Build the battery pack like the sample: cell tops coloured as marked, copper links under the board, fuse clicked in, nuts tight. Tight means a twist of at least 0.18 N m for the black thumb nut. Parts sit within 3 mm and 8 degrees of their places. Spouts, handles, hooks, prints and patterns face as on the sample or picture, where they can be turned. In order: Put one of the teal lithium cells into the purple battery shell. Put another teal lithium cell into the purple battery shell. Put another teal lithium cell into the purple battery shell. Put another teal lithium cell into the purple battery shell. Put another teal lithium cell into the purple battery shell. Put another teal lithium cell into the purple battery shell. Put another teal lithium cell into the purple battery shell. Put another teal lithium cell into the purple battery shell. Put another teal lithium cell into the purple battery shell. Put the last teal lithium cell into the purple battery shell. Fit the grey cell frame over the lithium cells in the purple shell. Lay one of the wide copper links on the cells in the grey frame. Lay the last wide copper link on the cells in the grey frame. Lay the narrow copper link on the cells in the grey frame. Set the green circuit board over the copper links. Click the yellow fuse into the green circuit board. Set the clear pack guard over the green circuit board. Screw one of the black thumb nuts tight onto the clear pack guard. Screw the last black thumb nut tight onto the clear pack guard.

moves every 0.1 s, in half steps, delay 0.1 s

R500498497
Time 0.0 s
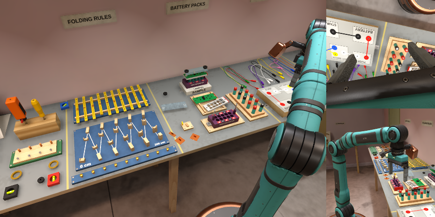C542 R652644452500600500429500430110

E494510
E478535
E456569
E435601
E423620
E424620
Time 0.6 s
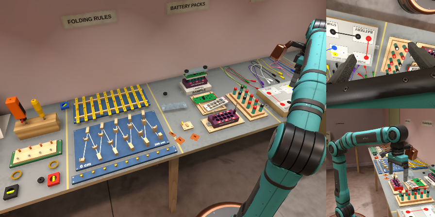C542 R652644452500600500429500430110

E437600
E459565
hold
hold
hold
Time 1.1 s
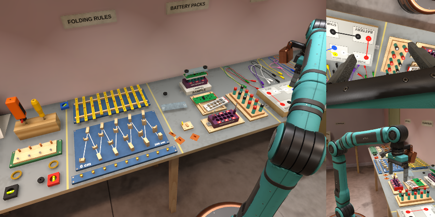C542 R652644452500600500429500430110

hold
hold
hold
R486506497500508500460
R472514497500520500460
R450526499500554500460
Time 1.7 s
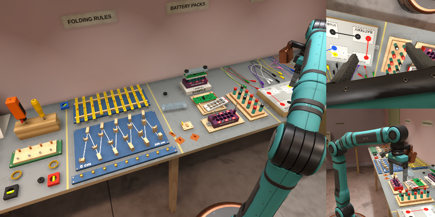C542 R651644452500600500428500431091

R436534498500586500460
R428540501500612500468
R426542500502622501500
R427542500502626501500
R429542501502626500500
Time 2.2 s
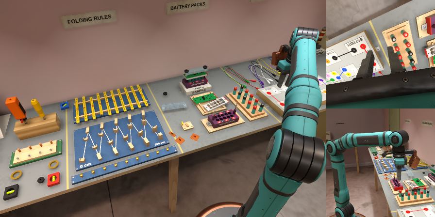C542 R638652453500600500400500491030

R428540500500626500500
R427542501500626500500
R427544500500626500500
R432548500502620499500
R445560499500596500500
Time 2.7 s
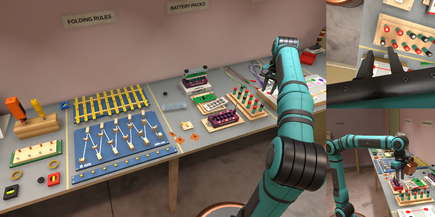C542 R622662453500600500432500573030

R463572499502566501500
R480572498500534500500
R490558498500514500500
R497534497500504500500
hold
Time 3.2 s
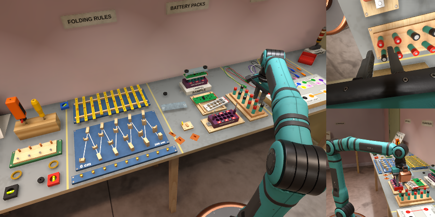C542 R616676453500600500465500594030

hold
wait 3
R500496496
R500494496
hold
hold
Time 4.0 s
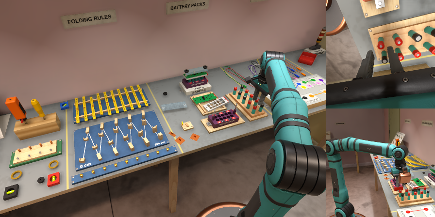C542 R616677453500600500465500594030

hold
R499510497
R499524497
R499542497
R501550498
R501544498
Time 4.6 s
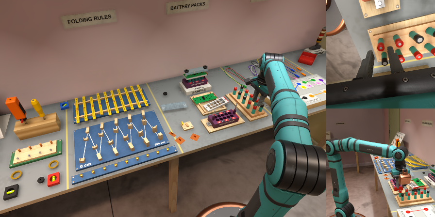C542 R616680453500600500465500594030

R501530498
hold
R499502497502500501480
hold
hold
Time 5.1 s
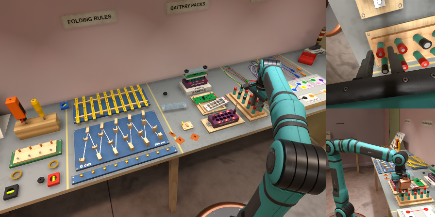C542 R616687453500600500465500594021

R501498496
R501496496
R501482496
R499464497
R499432497
R491406495
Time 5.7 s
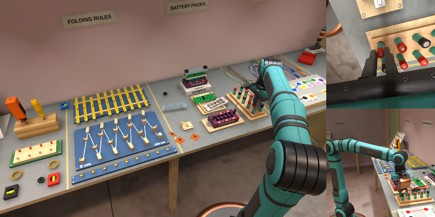C542 R616685453500600500465500594016

R464394489
R430398480
R401410474
R389422472
R400442476
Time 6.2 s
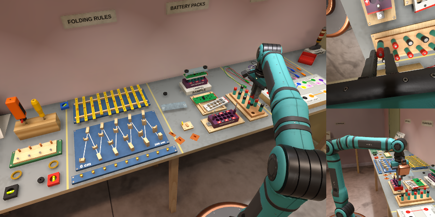C542 R607665451500600501465500594016

R416460479
R420482479
R410498477
R389514471
R373526468
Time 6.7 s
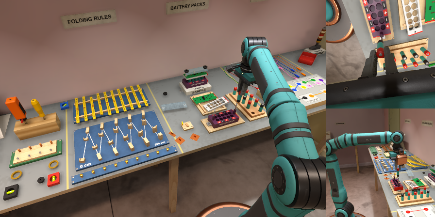C542 R587658447500600500465500594016

R377540469
R395552474
R434566482
R467574490
R491570495
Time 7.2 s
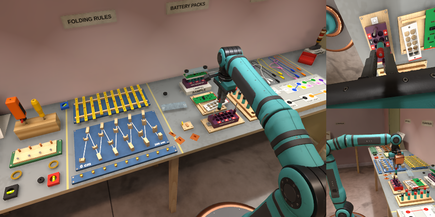C542 R564666442500600500465500594016

R499556497
R501532498
R501514498
hold
hold
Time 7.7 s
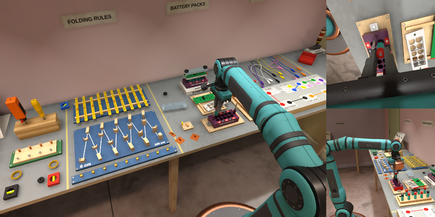C542 R563677441500600500465500594016

hold
R501502498
R503506499
R503516499
R503524499
R501534498
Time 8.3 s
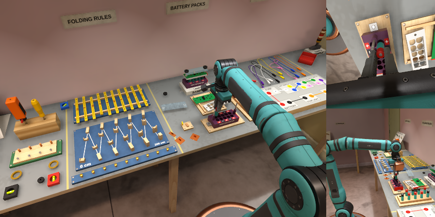C542 R563679441500600500465499594016

R501538498
R501528498
hold
hold
hold
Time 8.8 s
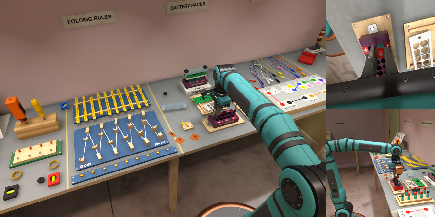C542 R563685441500600500465500594016

R499498497500500500510
R499498497500500500506
hold
R501498498
R501496498
R501480498
R504462500
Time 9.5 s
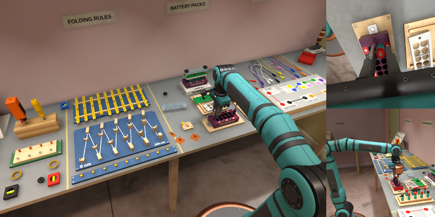C542 R563685441500600500465500594022

R518440504500506500500
R538430512500514500500
R576434530500534500500
R611450546500552500507
R639468559498566499500
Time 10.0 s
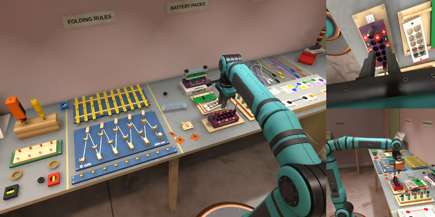C542 R571674444500600500476499597022

R650482563498570500500
R652494564500572498500
R650506562500570498500
R634522554500560498500
R614534545500548498500
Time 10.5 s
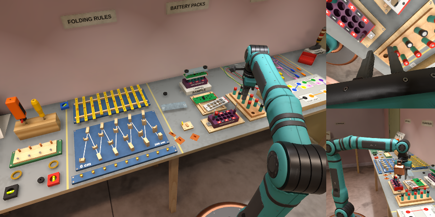C542 R601671458499600500525500597029

R574546530499528498500
R537546514501514497500
R510534502
R501516497
hold
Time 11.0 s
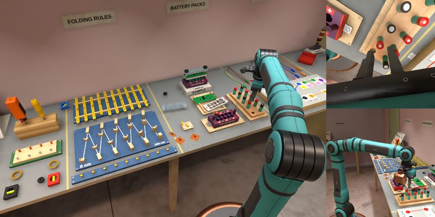C542 R613680463500600500541500591029

hold
R501514497
R501530497
R501538497
R499532498
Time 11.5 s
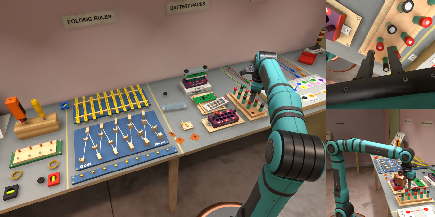C542 R613683463500600500541500591029

R499518498
R499506498500500500480
hold
hold
hold
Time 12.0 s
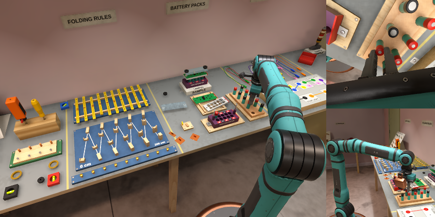C542 R613687463500600500541500591016

R501496497
R501482497
R501462497
R498430496
R490404493
R465394476
R435398459
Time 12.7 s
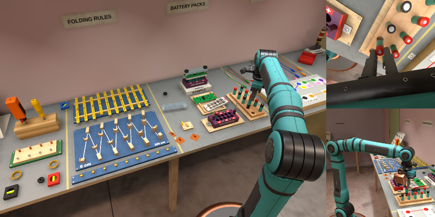C542 R613678463500600500541500591016

R408410443
R399422438
R412442446
R426462454
R427484456
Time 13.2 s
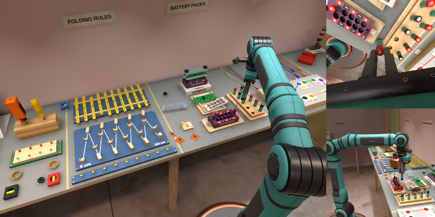C542 R597659453501600500541499591016

R415498449
R394512436
R382522429
R393538434
R414554447
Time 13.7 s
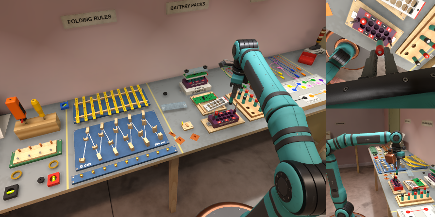C542 R578659443501600500541500591016

R450568468
R475576485
R496568495
R499556498
R501534497
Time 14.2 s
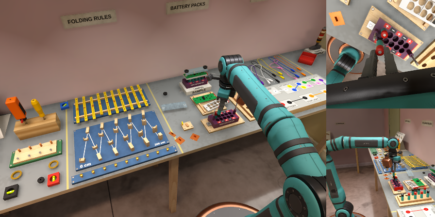C542 R566673436500600500541500591016

hold
hold
hold
R502502499502500499500
R502508499
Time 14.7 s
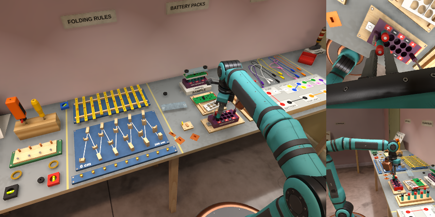C542 R566678436500600500541500591016

R501518497501500497500
R501526497
R501534497
R501536497
R501526497
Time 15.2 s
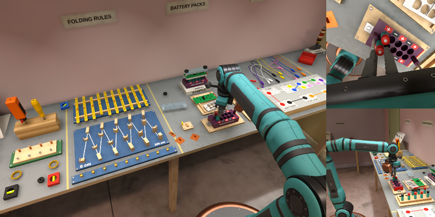C542 R566683436501600500541499591016

R501514497
hold
hold
hold
R501498497500500500510
R501498497500500500506
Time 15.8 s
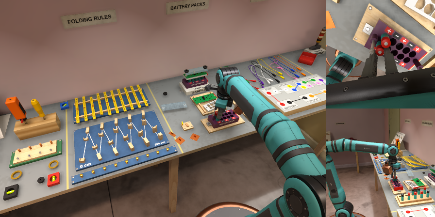C542 R566686436501600500541499591016

hold
hold
R500488500
R500470500
R507450506502498499500
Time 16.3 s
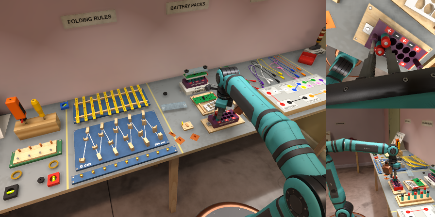C542 R566685436501600500541499591022

R523432518500492500500
R550432543500476500500
R582442571498456501500
R604462594501442502507
R618476605501434502500
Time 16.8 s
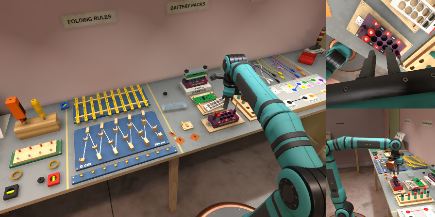C542 R575673444501600500527500596022

R621490608500432500500
R623500609500430500500
R617514603500434500500
R607528594500444500500
R581538569500460498500
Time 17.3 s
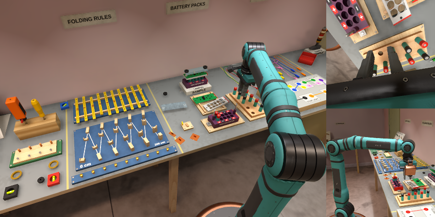C542 R600672467499600500478500598029

R549546542
R520540515
R504524501503498499500
hold
hold
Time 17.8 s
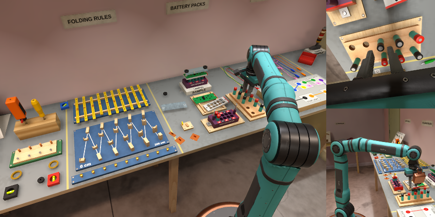C542 R608680474500600500465500594029

hold
R501516498
R501530498
R501538498
R499532497
hold
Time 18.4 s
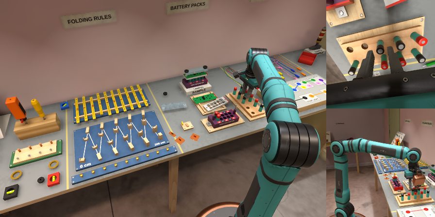C542 R608684474500600500465500594029

R499508497500500500480
hold
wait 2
R501494496
R501482496
R500462496
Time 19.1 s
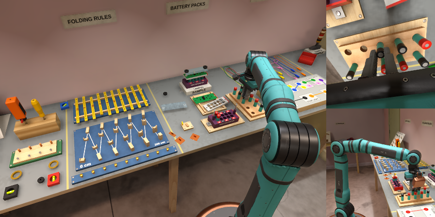C542 R608687474500600500465500594016

R494434493
R484416486
R454422462
R421438437
R393456414
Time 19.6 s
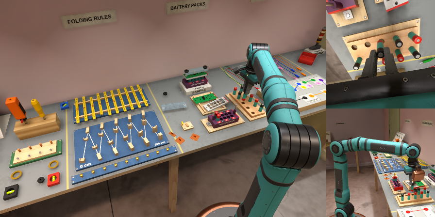C542 R606675472500600500465500594016

R380464404
R375470400
R376472403
R387480409
R403494422
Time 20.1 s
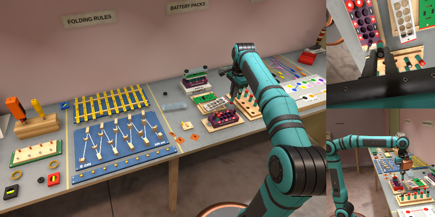C542 R582667454501600500465500594016

R435524446
R464552470
R487564489
R497558497499500502500
R501536498
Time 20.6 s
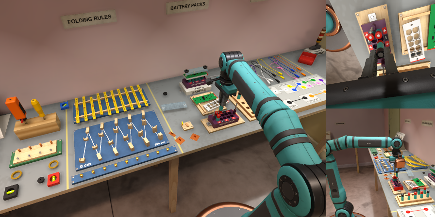C542 R568673443500600500465500594016

R501516498
hold
hold
hold
R501502498503500499500
R501508498
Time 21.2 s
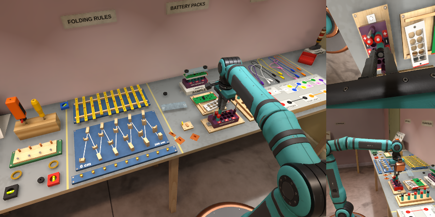C542 R568678443500600500465500594016

R501518496
R501526496502500501500
R501534498
R501538498
R501526498
